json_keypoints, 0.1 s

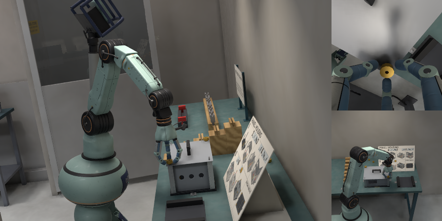R 314 -324 1013, 0 0 -100, 7 -100 0, 35, tips 0 -26 146, 22 12 147, -22 13 147. Base. Camera 454 -1988 1636, -7 97 -24, 99 4 -13
{"arm": {"points": [314.5, -324.3, 1132.9, 312.3, -297.0, 1012.9, 316.2, -351.7, 1012.9], "thumb": [0.0, -25.6, 146.4], "index": [22.2, 12.4, 146.7], "middle": [-21.8, 12.8, 146.7]}, "base": [0.0, 0.0, 0.000]}

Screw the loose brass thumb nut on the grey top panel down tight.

{"arm": {"points": [314.6, -324.2, 1132.9, 300.0, -300.9, 1012.9, 328.9, -347.9, 1012.9], "thumb": [0.0, -25.3, 146.5], "index": [22.7, 12.8, 146.8], "middle": [-21.9, 12.8, 146.6]}, "base": [-0.1, 0.0, 0.000]}
